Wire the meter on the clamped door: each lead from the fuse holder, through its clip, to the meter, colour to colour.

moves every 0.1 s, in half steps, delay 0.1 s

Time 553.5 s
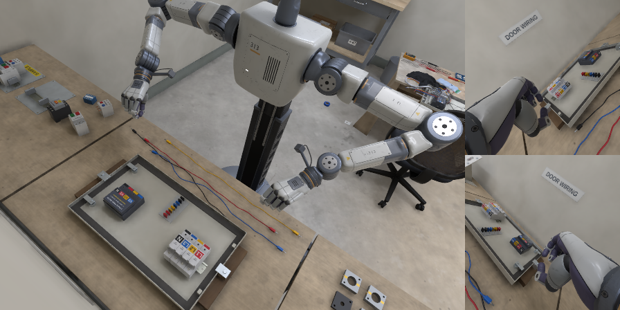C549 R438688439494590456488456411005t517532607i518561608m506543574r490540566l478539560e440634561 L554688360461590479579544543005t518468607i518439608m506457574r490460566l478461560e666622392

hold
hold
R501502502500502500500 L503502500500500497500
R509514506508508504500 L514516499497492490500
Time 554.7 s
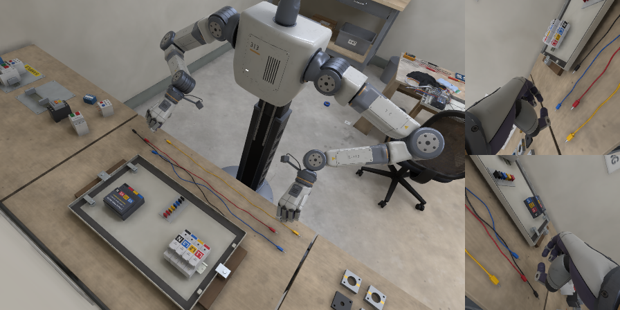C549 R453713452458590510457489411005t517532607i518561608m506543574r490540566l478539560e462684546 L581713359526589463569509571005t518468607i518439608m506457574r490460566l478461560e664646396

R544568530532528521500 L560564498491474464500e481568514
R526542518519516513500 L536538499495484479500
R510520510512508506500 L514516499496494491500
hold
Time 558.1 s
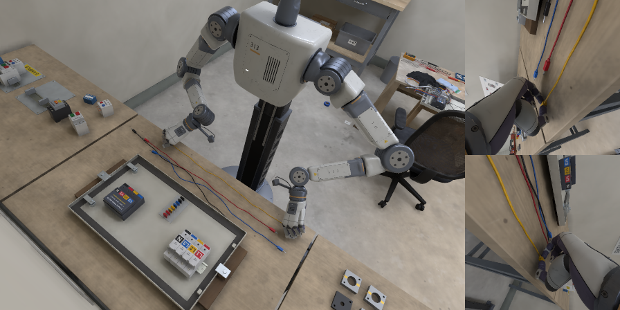C549 R460735458451579537440500420000t518536606i519556608m506543566r490540558l479539553e474694540 L593735359549579463560500580000t518463606i519444608m507457566r491460558l479461553e660661400

Rt500499500i500501500m500500502l500500501
Rt500496501i499503500 Lm500499498r500499499l500499499
hold
Rt500498500
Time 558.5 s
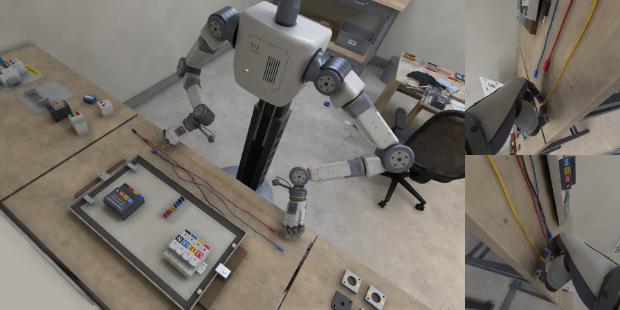C549 R460735458451579537440500420003t518533606i518558608m506543568r490540560l478539554e474694540 L593735359549579463560500580000t518463606i519444608m507456563r490459557l478459552e660661400

Rt500505500i501495500m500500507r500500506l500500505 Lm500499499r500499499l500499499
hold
Ri501495500
Rt500503497i500496497m500500501 Lr500498499
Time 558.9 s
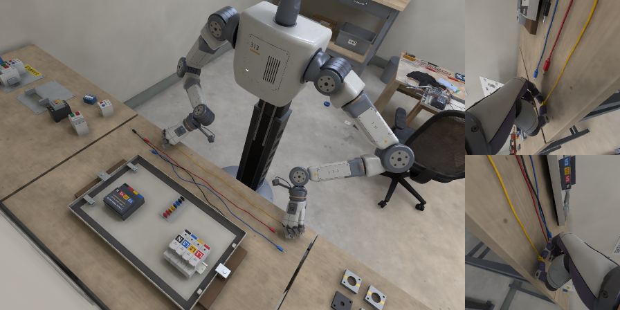C549 R460735458451579537440500420000t518535607i519556609m506543574r490540565l478539559e474694540 L593735359549579463560500580000t518463606i519444608m507455562r490458556l478458551e660661400

R500500500t501512492i502488491m500500497r500501498l501500498
Rt503520485i505481484r500500497
Rt504523484i505479483m500500497r500500497l501500497
Rt503523484i504478482m500500497r500500497
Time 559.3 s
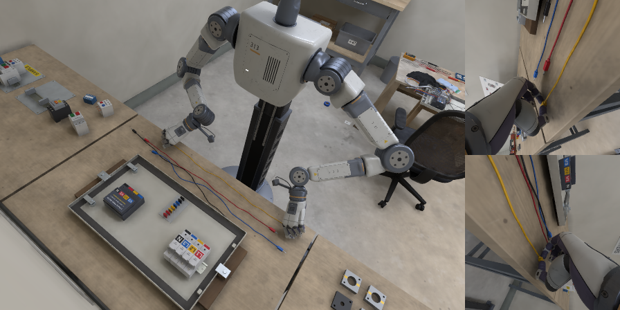C549 R460735458451579537440500420000t518536606i519556608m506543571r490540563l479539557e474694540 L593735359549579463560500580000t518463606i519444608m507455562r490457556l478458551e660661400

Rm500500497r500500497l501500498
Rm500500497r500500497l500500498
Ri505477482m500500497r500500497l500500498
hold
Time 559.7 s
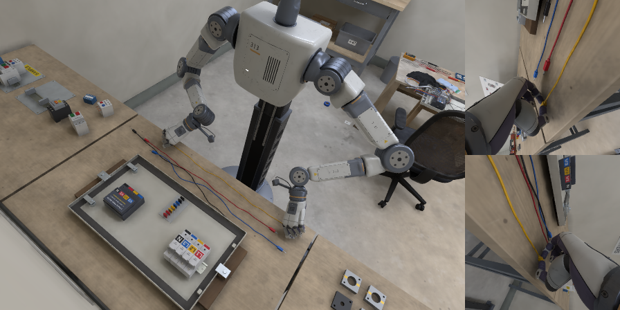C549 R460735458451579537440500420000t518536606i519556608m506543568r491540560l479539554e474694540 L593735359549579463560500580000t518463606i519444608m507455562r490457556l478458551e660661400

R500494500m500500497r500501497l500501498 L500494500
R500482500 L500482500
R498462497498500501500 L495462496500498503500
R490438490496502501500m500501498r499501499l500501499 L486440491499494508500
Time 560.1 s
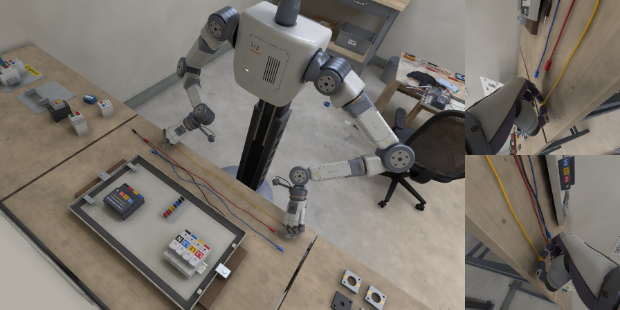C549 R460733458451579537440500420000t518536606i519555609m506543565r491541557l479540552e473694539 L593733359549579463560500580000t518463606i519444608m507455562r490457556l478458551e660659400

R475420476490502503500 L465422479501486522500
R457408457484504504500 L435410465500478537500
R442402443480506507500m500501499r500502499l500501499e465498451 L413406452499468553500e470522479
R433398435476506508500e461496442 L399406445497464561500
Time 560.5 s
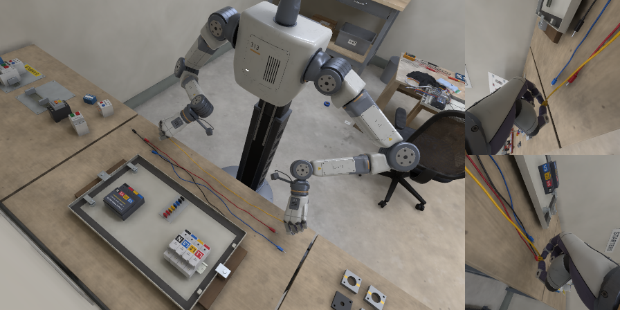C549 R453714451449581530438491422000t518536606i519555609m506545563r490542556l478542551e469694533 L582715353535588469546513588000t517463606i519444608m507455562r490457556l478458551e658659396

R432398436474506509500e461492442 L393412444497462564500
R436400442473506507500 L391424451497462564500
R444400457476506508500 L384446463496460567500
R452404475477504506500 L375476474497458571500
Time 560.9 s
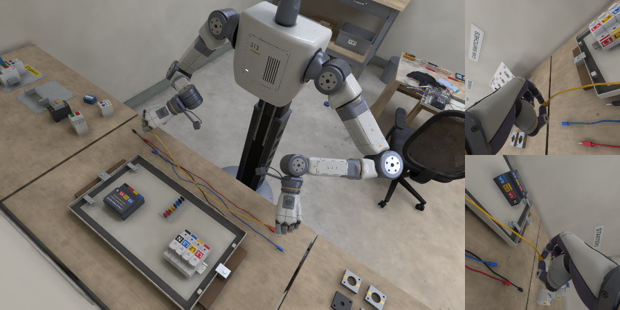C549 R441697440447583519436476427000t518536606i519555609m506545562r490543556l478542551e462692522 L562701344505596472517527595000t517463606i519444608m507455562r490457556l478458551e643673394

R461406491479504508500 L365500484498456573500e373600525
R466408500479506508500 L360514490497456574500e366590537
R467406502479506508500 L358518494495456572500e362580548
R467408502479504505500 L358520494495456572500e359566557
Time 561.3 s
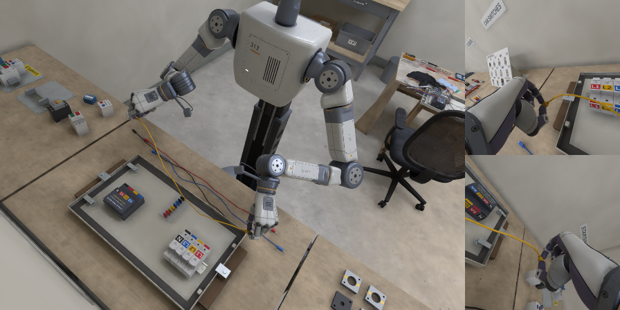C549 R433678437443582509435463434000t518536606i519555609m506545562r490543556l478542551e457689517 L533701340467588467474525593000t517463606i519444608m507455562r490457556l478458551e617692401

R470414502482504506500 L368522494496460567500t505477483e368548556
R474422502484504504500 L384528493496466560500e385530549
R480436502488504504500 L414536493497474544500e419514528
R485454503 L449540490498486524500e461498501
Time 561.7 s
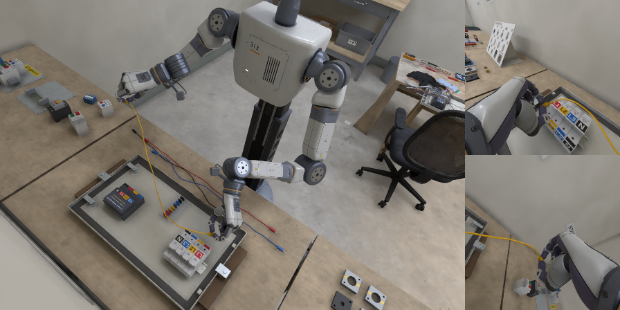C549 R427660437441581500435452441000t518536606i519555609m506545562r490543556l478542551e452685512 L505706338442566452441507581000t517463606i519444608m507455562r490457556l478458551e594698410

R491472504 L480536490499494508500e491492487
R495482504500500503500 L494528492e500494490
L499518496
R500496503
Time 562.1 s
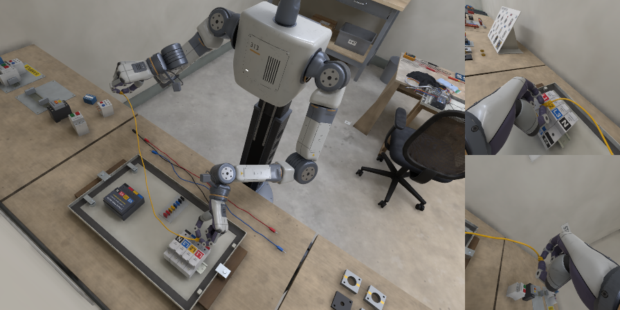C549 R425655438440580500435451442000t518536606i519555609m506545562r490543556l478542551e451684510 L502711336441563450439505579000t517463607i519444608m507455562r490457556l478458551e592697408

hold
R500500500
hold
hold
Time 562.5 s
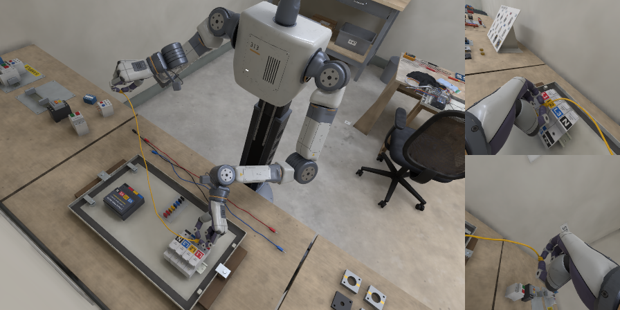C549 R425655438440580500435451442000t518536606i519555609m506545562r490543556l478542551e450684510 L502712336441563450439505579000t517463607i519444608m507455562r490457556l478458551e592697408

hold
hold
hold
hold
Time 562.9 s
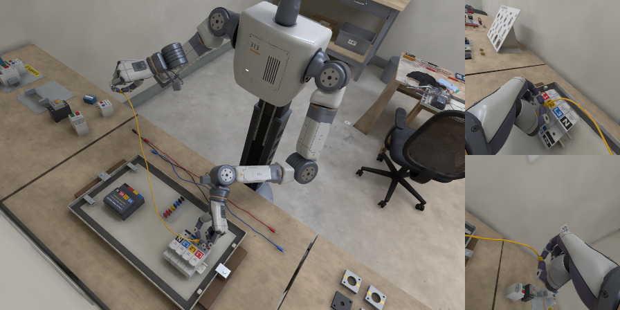C549 R425655438440580500435451442000t518536606i519555609m506545562r490543556l478542551e450684510 L502712336441564450439505579000t517463607i519444608m507455562r490457556l478458551e592697408

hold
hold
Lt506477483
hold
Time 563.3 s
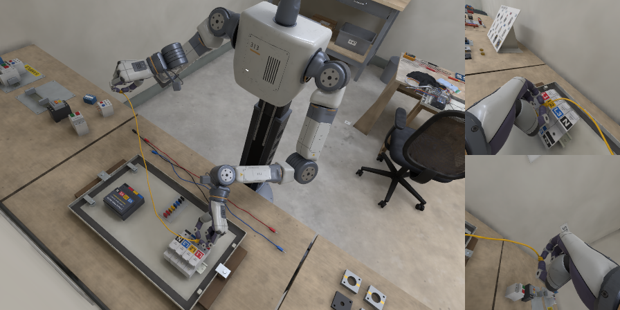C549 R425655438440580500435451442000t518536606i519555609m506545562r490543556l478542551e450684510 L502712336441564450439505579000t517463607i519444608m507455562r490457556l478458551e592697408

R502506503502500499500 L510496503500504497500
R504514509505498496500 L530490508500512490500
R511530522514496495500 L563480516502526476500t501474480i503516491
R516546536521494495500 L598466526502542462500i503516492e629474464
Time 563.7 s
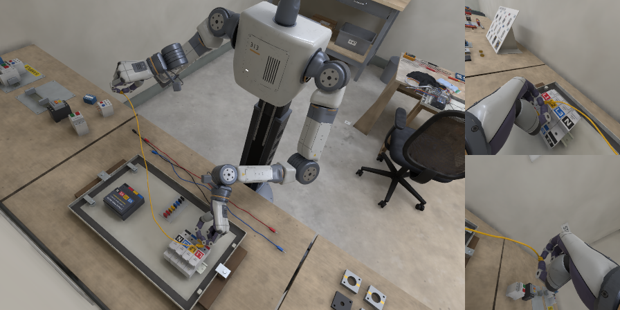C549 R426657439441581501435453440000t518536606i519555609m506545562r490543556l478542551e451684513 L506711337441566454444508582000t521462607i520451602m507455562r490457556l478458551e600697407

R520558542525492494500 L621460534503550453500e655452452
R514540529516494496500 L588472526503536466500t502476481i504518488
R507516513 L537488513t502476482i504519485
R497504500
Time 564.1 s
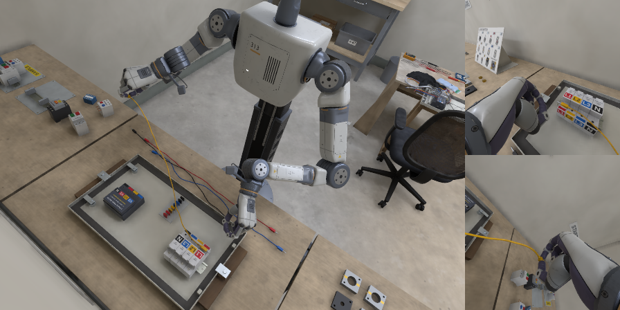C549 R429666446443582509436463432000t518536606i519555609m506545562r490543556l478542551e453685521 L525705344449581469470517594000t519459606i520451606m507455562r490457556l478458551e621690400

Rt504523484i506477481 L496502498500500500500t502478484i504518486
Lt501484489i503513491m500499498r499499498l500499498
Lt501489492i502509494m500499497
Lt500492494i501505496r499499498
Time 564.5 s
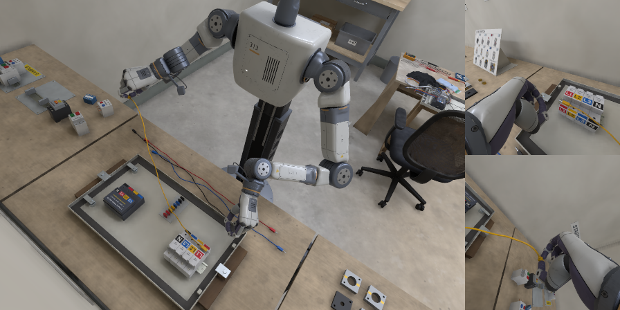C549 R429666446443582509436464432000t518536607i519555609m506545562r490543556l478542551e453685521 L524705343449581470471517594000t519459606i520451606m507454561r490456555l478458550e621690400

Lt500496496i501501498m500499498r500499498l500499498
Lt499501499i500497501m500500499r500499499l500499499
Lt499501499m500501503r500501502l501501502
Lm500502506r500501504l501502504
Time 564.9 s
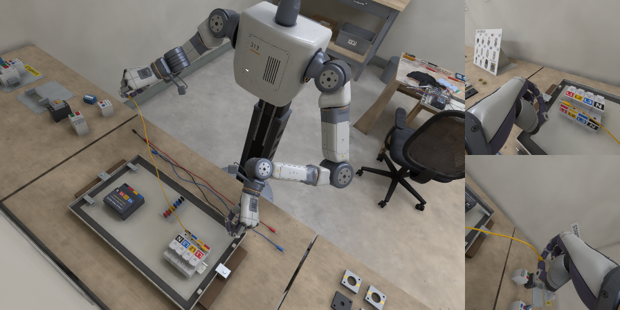C549 R429666446443582509436464432000t518536607i519555609m506545562r490543556l478542551e453685521 L525705343449581470471517594000t518461606i520448606m507454559r490456553l477456548e621690400

L498500501499502498500r500501504l501502504
L490498503499508491500t500502500i500497501m500501505r500501504
L475496506497518482500t500506501i499492501m500501507r500501503l501503504
L454494511495532469500t500508501i498490501m500501508r500502507l500501504
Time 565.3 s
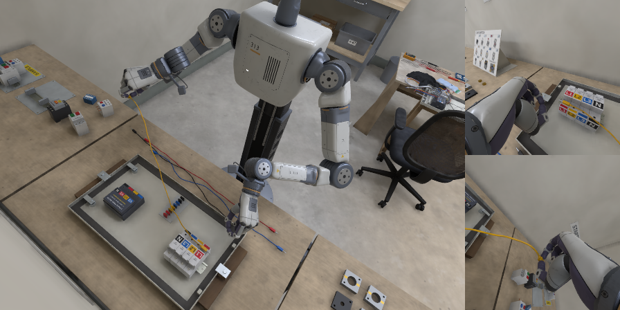C549 R429666446443582509436464432000t518536607i519555609m506545562r490543556l478542551e453685521 L524705344451582471474519595000t518462605i520445607m507456566r490458559l478459553e620689399

L437494516491546457500m500500506r500501503l500501503
L427492518491554450500i499497500m500500504r500500502
L422494519490556445500r500500502l501500502
L421496520490558445500t500499500r500501503e426458445
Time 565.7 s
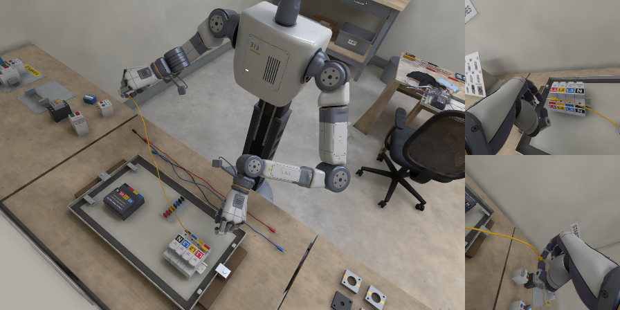C549 R429666446443582509436464432000t518536607i519555609m506545562r490543556l478542551e452685521 L512704347469593478511526596007t518469606i518437608m507457574r490459563l478461556e609684389

L419502521490558445500t500499500r500500502e422456450
L422508522490558445500r500500501l500500502
L420512523490558445500r500500501
L425514522490556448500
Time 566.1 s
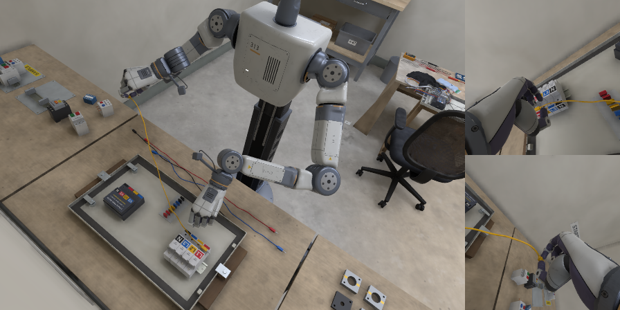C549 R429666446443582509436464432000t518536607i519555609m506545562r490543556l478542551e453685521 L497705351498598478556519581006t518468606i518437608m507457575r490459566l478461559e592676381

L432514522490550453500
L448512517493538463500
L467508512495526476500
L484504504499514488500
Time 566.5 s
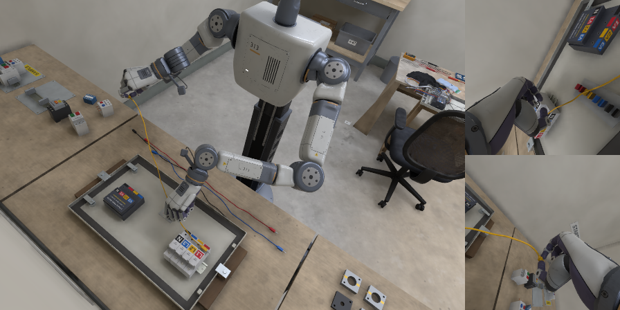C549 R429666446443582509436464432000t518536607i519555609m506545562r490543556l478542551e453685521 L486708355519593470581502558006t518468606i518437608m507457575r490460566l478461559e579670379

hold
L502500499500500500500
hold
hold
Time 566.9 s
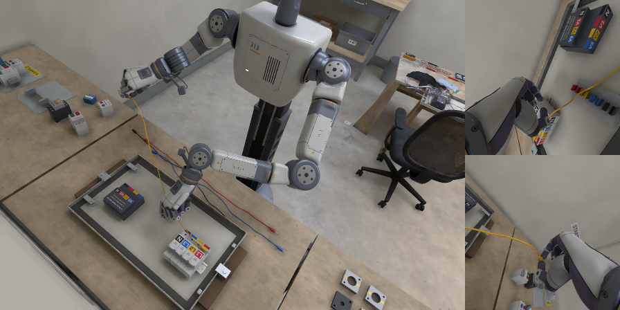C549 R429666446443582509436464432000t518536607i519555609m506545562r490543556l478542551e453685521 L485708355521593469583500555006t518468606i518437608m507457575r490460566l478461559e578670379

L503510500501500502500
L508524501505500504500
L514536499509502506500
L514540499509502506500
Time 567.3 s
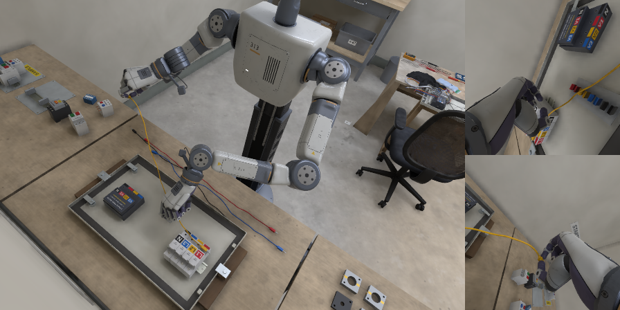C549 R429666446443582509436464432000t518536607i519555609m506545562r490543556l478542551e453685521 L485711355520594471583500555006t518468606i518437608m507457575r490460566l478461559e580672380

L512540496506502505500
L510540493
L506530491e508504501
L504520495e504500499
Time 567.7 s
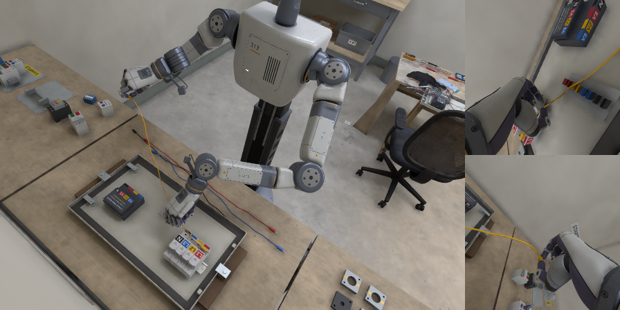C549 R429666446443582509436464432000t518536607i519555609m506545562r490543556l478542551e453685521 L488719354517595474584500554006t518468606i518437608m507457575r490460566l478461559e584674381

L500508497
hold
hold
L500500500t500496500i500504500
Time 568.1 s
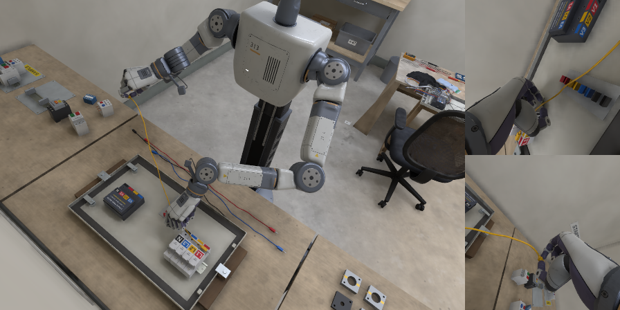C549 R429666446443582509436464432000t518536607i519555609m506545562r490543556l478542551e453685521 L488721354517595474584500554006t518468606i518437608m507457575r490460566l478461559e584674381

hold
Li501504500
Lt500498500i501504500
Li501504500
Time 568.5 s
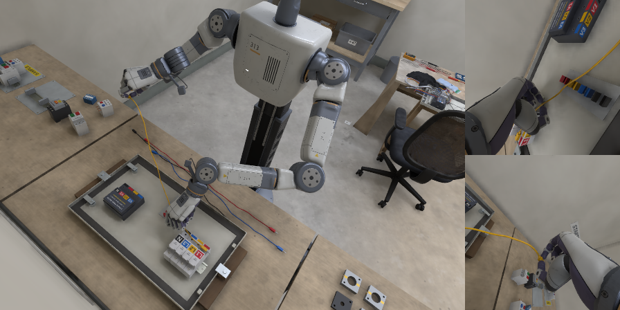C549 R429666446443582509436464432000t518536607i519555609m506545562r490543556l478542551e453685521 L488721354517595474584500554000t518464606i519442608m507457575r490460566l478461559e584674381

Lt500499500i500504500
Lt500504500i500504500
Lt500504500i500504500
Li501504499
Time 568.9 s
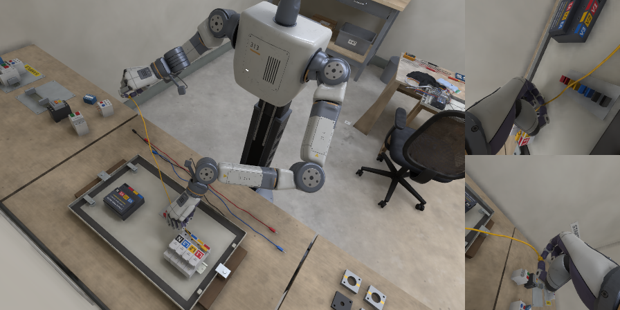C549 R429666446443582509436464432000t518536607i519555609m506545562r490543556l478542551e453685521 L488721354517595474584500554000t518467606i519447608m507457575r490460566l478461559e584674381

Li501505499
Li501505499
Lt500498499i500501499m500500499
Lt500494498i500503498m500500497r500500498l501500498
